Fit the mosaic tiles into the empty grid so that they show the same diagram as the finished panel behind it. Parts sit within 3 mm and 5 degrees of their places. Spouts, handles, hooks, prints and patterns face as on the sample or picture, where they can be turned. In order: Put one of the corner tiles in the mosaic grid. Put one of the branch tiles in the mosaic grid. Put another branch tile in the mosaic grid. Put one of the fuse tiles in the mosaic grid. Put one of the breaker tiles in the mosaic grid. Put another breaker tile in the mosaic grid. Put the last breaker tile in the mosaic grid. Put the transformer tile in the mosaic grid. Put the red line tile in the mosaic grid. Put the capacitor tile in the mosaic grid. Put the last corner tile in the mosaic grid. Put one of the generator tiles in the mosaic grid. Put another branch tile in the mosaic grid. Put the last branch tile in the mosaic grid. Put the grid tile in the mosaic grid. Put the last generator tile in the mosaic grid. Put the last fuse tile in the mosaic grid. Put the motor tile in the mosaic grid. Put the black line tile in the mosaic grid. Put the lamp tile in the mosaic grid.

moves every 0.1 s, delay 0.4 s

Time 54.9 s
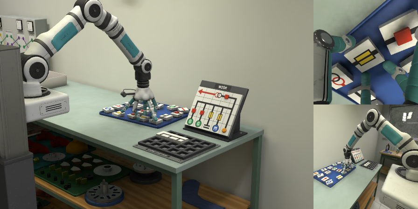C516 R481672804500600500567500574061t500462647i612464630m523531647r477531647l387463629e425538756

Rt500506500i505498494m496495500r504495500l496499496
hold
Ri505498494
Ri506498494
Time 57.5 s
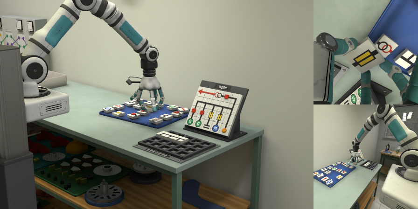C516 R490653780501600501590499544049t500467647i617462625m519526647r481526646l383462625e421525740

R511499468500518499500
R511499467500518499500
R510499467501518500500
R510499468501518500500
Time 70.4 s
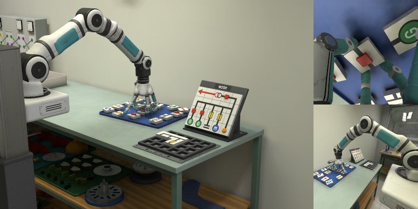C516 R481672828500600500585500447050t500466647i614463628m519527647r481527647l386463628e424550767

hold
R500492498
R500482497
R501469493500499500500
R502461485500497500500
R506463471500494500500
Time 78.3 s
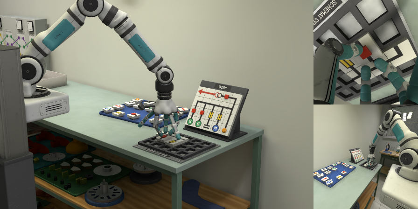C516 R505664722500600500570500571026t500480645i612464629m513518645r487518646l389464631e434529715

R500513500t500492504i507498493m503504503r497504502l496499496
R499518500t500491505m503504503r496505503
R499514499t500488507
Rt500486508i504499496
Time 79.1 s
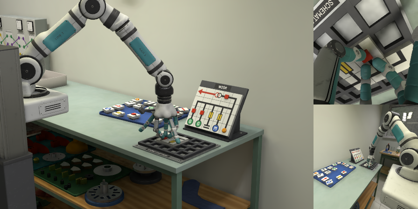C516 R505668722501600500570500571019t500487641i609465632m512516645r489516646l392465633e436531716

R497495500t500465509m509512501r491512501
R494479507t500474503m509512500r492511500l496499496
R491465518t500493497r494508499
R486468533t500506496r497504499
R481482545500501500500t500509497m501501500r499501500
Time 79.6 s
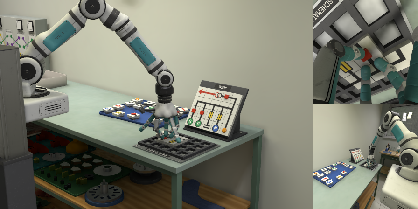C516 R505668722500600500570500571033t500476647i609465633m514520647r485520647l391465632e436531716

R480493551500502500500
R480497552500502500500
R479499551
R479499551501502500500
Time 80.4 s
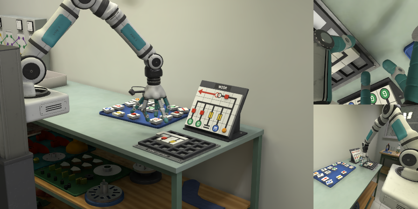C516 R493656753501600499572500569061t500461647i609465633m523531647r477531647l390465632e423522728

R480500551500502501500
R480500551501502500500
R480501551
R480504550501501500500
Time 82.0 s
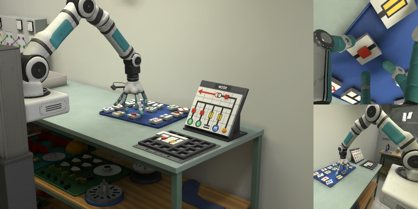C516 R468666815501600500577499564061t500461647i609465633m523531647r477531647l390465632e417534760

hold
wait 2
R500505499
R500510500
R500512499500500501500
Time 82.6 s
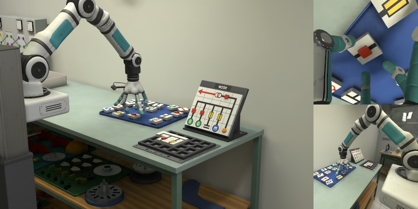C516 R469666815501600500577499564061t500461647i609465633m523531647r477531647l390465632e417534759

R500510499
R500507499500500500500
R500504499
hold
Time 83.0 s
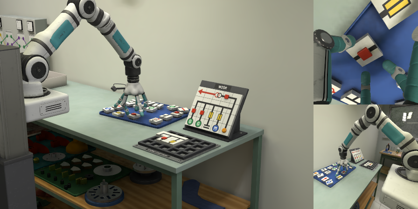C516 R469668815500600500577499564061t500461647i609465633m523531647r477531647l390465632e418536760

hold
hold
Rt500506500i506498494m496495500r504495500l494498494
hold
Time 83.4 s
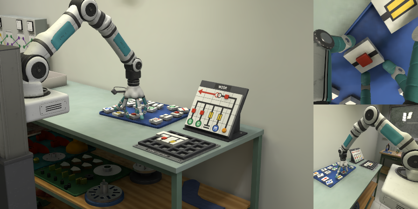C516 R469672815500600500577500564061t500461647i609465633m523531647r477531647l390465632e419538762

hold
Rt500503500i505498494l495498494
Rt500504499i505498494m499498499r502497499l495498494
Rt500506499m498497499l495498494
Rt500507498i506498494m498496498r502496498l495498494
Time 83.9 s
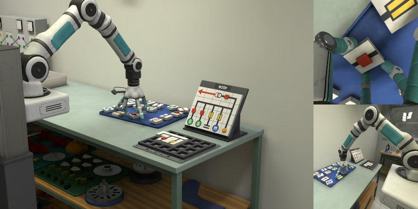C516 R469672815500600500577500564052t500466647i612464630m520527647r480527647l387464630e419538762

Rm497495498r503495498
Rt500507497r503494497l495498494
Rt500507496i501500498m497494498r503494497
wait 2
R500491498
R500481497
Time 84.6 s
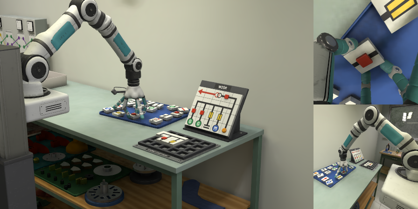C516 R469672815500600500577500564050t500467647i617462625m519527647r481527647l386463628e419538762

R502468492500502500500
R504460484500504500500
R508464472500509500500
R511475461499514500500
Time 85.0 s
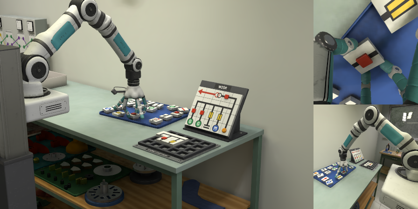C516 R469671815500600500577500564050t500467646i613463629m519527647r481527646l385463627e419537761

R513486459499517499500
R512493462499518499500
R511497465499519499500
R510499467499519499500
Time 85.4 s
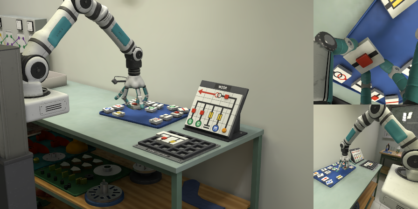C516 R471656809500600500581500558050t500467646i613464629m519527647r481527646l385462627e415528753

R509500467500518500500
R509499468500518499500
R509499468499518499500
R509499468499518499500
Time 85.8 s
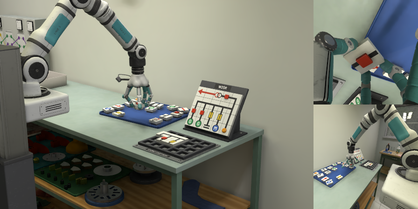C516 R476652792501600499594499534050t500467646i613464629m519527647r481527646l385462627e415523745

R509499468500518499500
R509499468500518499500
R509499468499518499500
R510499468499518498500
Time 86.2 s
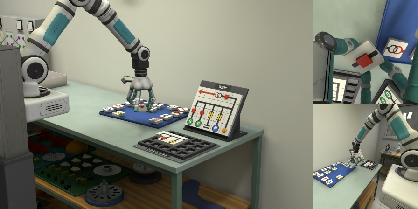C516 R481653778502600498600498507050t500467646i613464629m519527647r481527646l385462627e416521739

R510499468500518498500
R509500468500518499500
R509500467500518499500
R509500466500518498500
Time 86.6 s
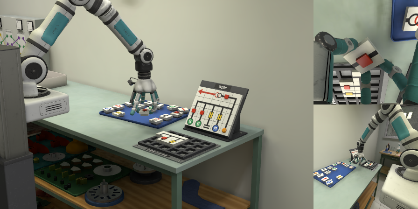C516 R485653765502600497598497479050t500467646i613464629m519527647r481527646l385462627e417519733

R511503462500518498500
R512508459500517499500
R511520462500513499500
R509529469499509499500
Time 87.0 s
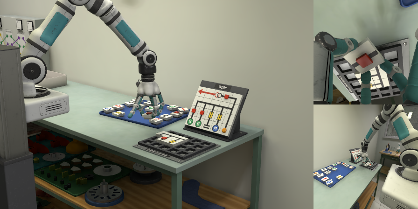C516 R489653751503600496588495453050t500467646i613464629m519527647r481527646l385462627e419519728

R505527482499505499500
R501520494
R498510500
hold
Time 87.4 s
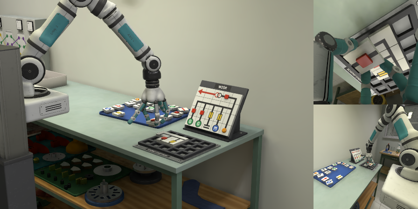C516 R495657734504600496574494433050t500467646i613464629m519527647r481527646l385462627e424521721

hold
hold
hold
hold
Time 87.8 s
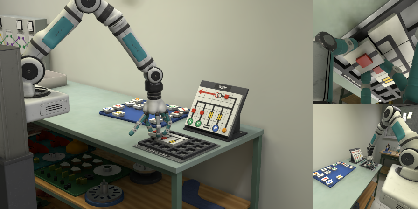C516 R496667730505600495571493430050t500467646i613464629m519527647r481527646l385462627e429526721

hold
R499499500
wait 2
R498501499501501499500
R497503499
R498503500501500499500
R499503500
hold
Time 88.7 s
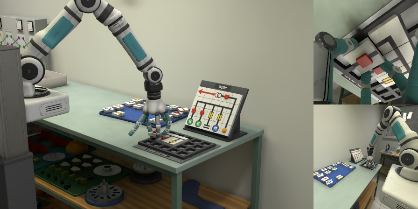C516 R496667730505600495571493430050t500467646i613464629m519527647r481527646l385462627e429525721

hold
Rt500501501i505498494m500500501r499500501
Rt500502501r499500502
Ri504498496l497499497
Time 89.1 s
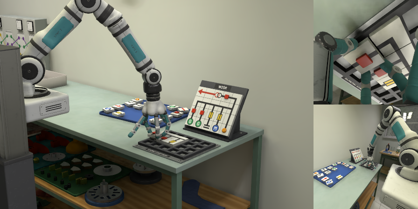C516 R495668730506600496571493430050t500467646i613464629m519527647r481527646l385462627e430526721

Rt500502499i501500499m500500499r500499500l499500499
Rt500501498i499501501r500500499l500500501
Rt500500498i498501502m500500499r500501499
Rt500500499i498501502m501501500r499501499
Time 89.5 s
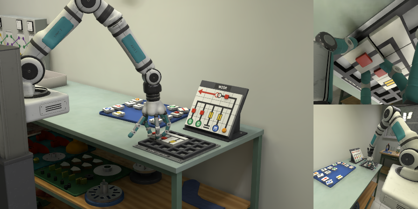C516 R495668730506600496571493430051t500465647i614463628m519527647r481527646l385462627e430526721

Rt500499500i498501502r499502500
Rt500497500m503503500r498503500
Rt500494500i500499500m505506500r496505500
Rt500496500i501499499m505507500r495506501l500500501
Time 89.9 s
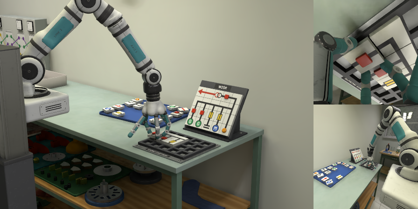C516 R495668730506600496571493430052t500465646i614463628m519527646r481527646l385462627e430526721

Rm503504500r495506501
Rm501501500r497503501
Rm499499500
hold
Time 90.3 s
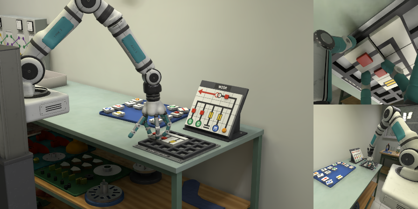C516 R495669730506600496571493430058t500461646i612464630m522530646r479530646l386463628e430526721

hold
R499489500t500503500i501500499m499498500r501498500l500500501
R498481500t500507500m497495500r504495500
R499484499502500503500t500509500m495493500r506492500
R501494498504500506500t500510500m494491500r507491500
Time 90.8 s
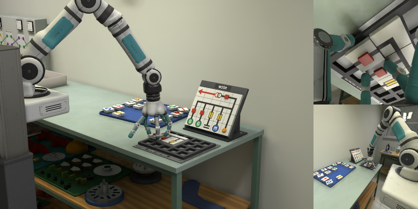C516 R495668730506600496571493430066t500459646i612464630m524533646r475534646l387463628e430526721

R502500498504500505500t500511500m493491500r507491500
R501502499t500505500r505493500
Rt500508497i500500499m496494497r504494497l500500499
R498501500t500501500i502499498m500499500r501499500l498500498
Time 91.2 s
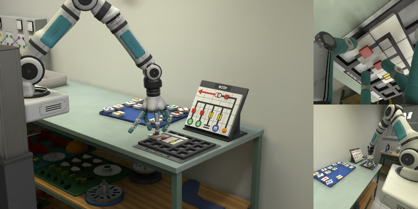C516 R495663730503600498571496429052t500467646i611464631m520528646r479528647l388463630e427523720

R498501500t500502501i502499498m499498501r502498501
R499502499t500504498i502499498m497497498r503496498l498499498
R499502499t500518490i498501501m489486492r510486492l501500500
R499503499t500500501i502500498m499499501r500499501l497499497
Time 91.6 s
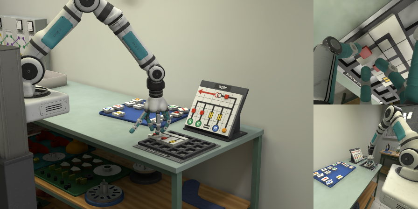C516 R496664730500600501571500429031t500477645i610464632m514519645r486520645l390464632e429525719

R499506500t500503499i501500499m498497499r502497499l497499498
R500508500t500491505i505498496m505506504r496506504l495498495
R500512500t500494503
R499516500t500493504m504505503r497505503
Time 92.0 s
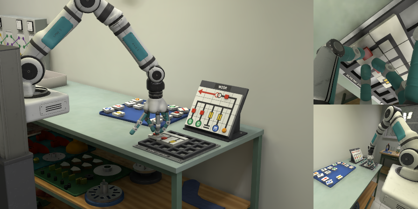C516 R496665730500600501571500429012t500488641i609465633m509512642r491512642l392465634e429525719

R497516499t500493504r497506504
Rr497505503
Rt500493504r497506504
Rt500492504m503504503r496506504
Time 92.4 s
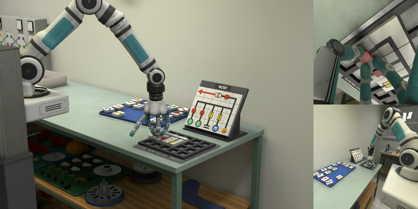C516 R496668730500600501571500429022t500482644i612464630m511516645r489515645l388463630e431527719

R498510499t500488505m505506503r494509504
R498504499t500483504m508510503r491513504
R497494500t500477504m511515503r488518504
R495479506500498501500t500475503m513518502r486521503
R492466514500495500500t500489500m508511500r490515500
R485468528500488499500t500500498m502503499r498503498
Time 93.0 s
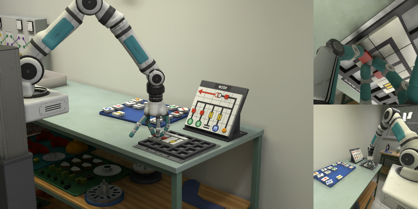C516 R496668730501600501571500429023t500481645i613463629m512516645r488515645l388463629e432528719

R478480540500481500500t500505498r502496498
R476491545499474500500t500504499m498498499r503495499
R477496546500469500500
R477499545501467500500t500501500
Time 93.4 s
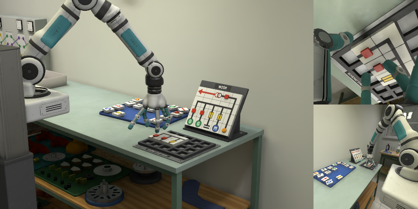C516 R494659734500600501575500434070t500456648i613463629m524533647r474536648l388463629e426523720

R477499544501467500500t500501500
R477499543500466501500
R478499543500466501500
R478500543500467500500
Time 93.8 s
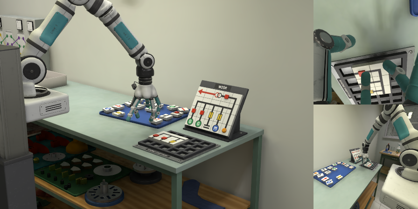C516 R484655754500600500595500469062t500461647i613463629m523531646r477532647l388463629e419519727

R478500544501467500500
R478500544501467500500
R477501544501468500500
R477508544500472500500
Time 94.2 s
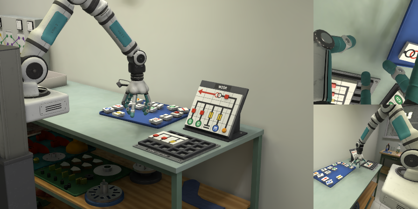C516 R474655773500600499598500520061t500462647i613463629m523531646r477531647l388463629e415518735

R479516542500478500500
R484528531501486501500
R491536518501493501500
R496532506501497500500
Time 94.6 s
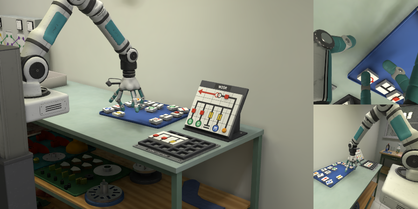C516 R464656793500600500577500564061t500462647i613463629m523531646r477531647l388463629e411520744

R499521500
R500509498
hold
hold
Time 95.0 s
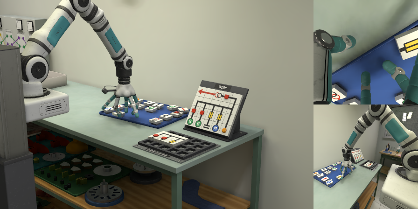C516 R458669805500600499563501577061t500462647i613463629m523531646r477531647l388463629e413528755

R500499499
hold
hold
hold
R501499498
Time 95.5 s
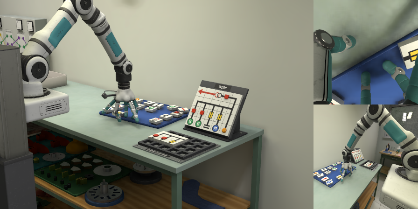C516 R458673805500600500563500578061t500462647i613463629m523531646r477531647l388463629e415531758

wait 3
R497501495
R493502491
R488501484
R484500479
R480500474
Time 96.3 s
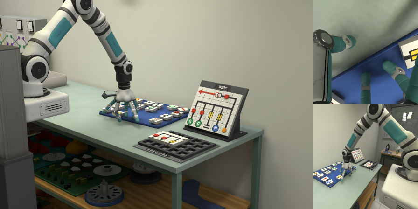C516 R458673805500600500563500578061t500462647i613463629m523531646r477531647l388463629e415531758

R478500472m500498500r500497500
R478500473m500497500
R481499477
R486500483m500497500r501497499
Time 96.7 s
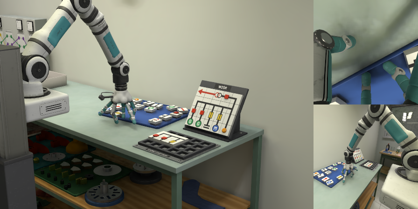C516 R454674800500600500563499578063t500462647i613463629m522533647r477533647l388463629e413528755

R492500489m500497500r501497499
R498499496m500497500
R502497501
Rr500498500
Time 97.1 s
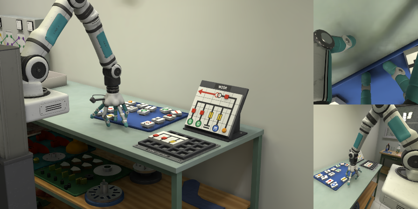C516 R445674789501600501563499578062t500462647i613463629m522532647r477532647l388463629e410523751

Rm500500499r499500500
Rm500501500r500501500
hold
R501498499m500501500
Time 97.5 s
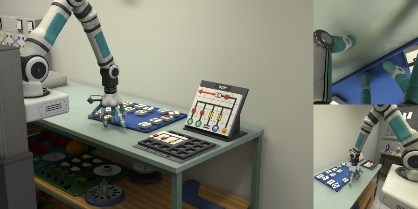C516 R443674787500600500563500578059t500462647i613463629m523530647r478530646l388463629e409522750

R501492499m500501500
R501483499500501500500
R505471500500503500500
R513462502500506500500
R528467505500514500500
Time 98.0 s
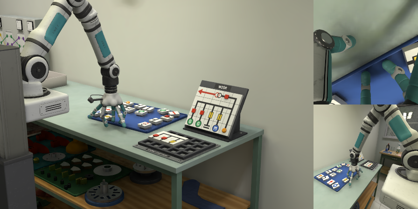C516 R443673787500600500563500578060t500462647i613463629m523530647r478530646l388463629e409522750

R541478507500522501500
R546489508500528501500
R544494508500532500500
R540497507500533499500
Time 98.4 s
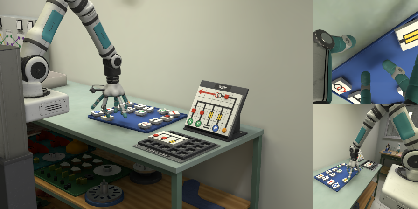C516 R448660788500600500569499573060t500462647i613463629m523531647r478531646l388463629e404517744

R538499506500533499500
R537500506500533500500
R537499506500533500500
R537499507500534499500
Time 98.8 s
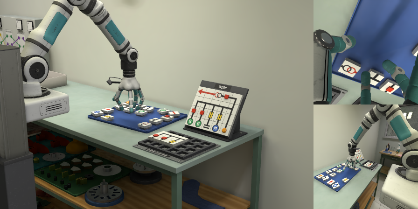C516 R467656792499600500593501536060t500462647i613463629m523531647r478531646l388463629e411520745

R538500507500534499500
R542502508500533499500
R545505508501531499500
R542513508501524500500
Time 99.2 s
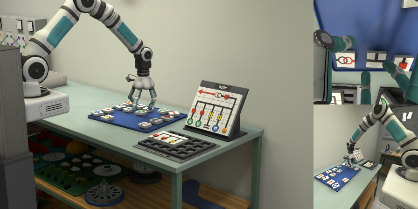C516 R483655796499600500599501487060t500462647i613463629m523531647r478531646l388463629e420527747

R536520506500517500500
R521521503500509499500
R507516501
R499508500
